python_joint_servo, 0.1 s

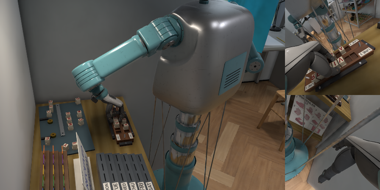R joints -32 29 -29 121 5 -49 -2, 161 -151 -5, -11 -10 -99, 76 63 -15, 96, tips 15 -12 123, 21 106 124, 4 106 125. L joints 39 60 -79 97 101 -65 -92, 232 280 48, -17 8 -98, 47 88 -1, 14, tips 15 -26 124, 15 -66 125, 7 -44 65. Torso joints 431. Base. Camera -578 987 869, 57 -63 -53, -71 -70 7
right.servo_j([-0.554, 0.499, -0.502, 2.105, 0.084, -0.850, -0.027])
right.gripper.move(0.096)
right.move_thumb(0.015, -0.012, 0.123)
right.move_index(0.021, 0.106, 0.124)
right.move_middle(0.004, 0.106, 0.125)
left.servo_j([0.683, 1.055, -1.381, 1.692, 1.755, -1.137, -1.614])
left.gripper.move(0.014)
left.move_thumb(0.015, -0.026, 0.124)
left.move_index(0.015, -0.066, 0.125)
left.move_middle(0.007, -0.044, 0.065)
torso.move(0.431)
base.move(0.000, 0.000, 0.000)

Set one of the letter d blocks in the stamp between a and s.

left.servo_j([0.700, 1.083, -1.368, 1.740, 1.762, -1.152, -1.578])
left.gripper.move(0.015)
left.move_thumb(0.016, -0.026, 0.124)
left.move_index(0.015, -0.069, 0.125)
left.move_middle(0.006, -0.043, 0.071)
